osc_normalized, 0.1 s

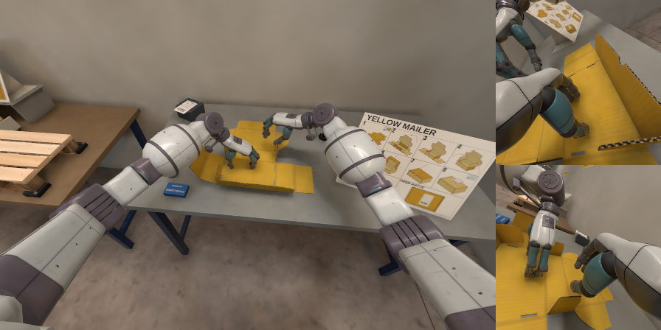R 822 -61 918, 13 35 -93, 48 80 36, 30, tips 21 33 153, 30 83 154, 6 83 154. L 733 68 823, 0 0 -100, -10 99 0, 70, tips 22 -14 153, 30 -105 154, 6 -103 154. Base. Head 3 49. Camera 154 5 1497, 65 4 -76, 6 -100 0

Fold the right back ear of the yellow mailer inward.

[0.013, -0.027, 0.005, -0.039, 0.045, 0.085, 0.49, 0.000, 0.000, 0.000, 0.000, 0.000, 0.000, 0.000, 0.000, 0.000, 0.000, 0.000, 0.000, 0.000, 0.000, 0.000, -0.21, 0.000, 0.000, 0.000, 0.000, 0.000, 0.000, 0.000, 0.000, 0.000, 0.000, 0.000, 0.000, 0.000, 0.000]
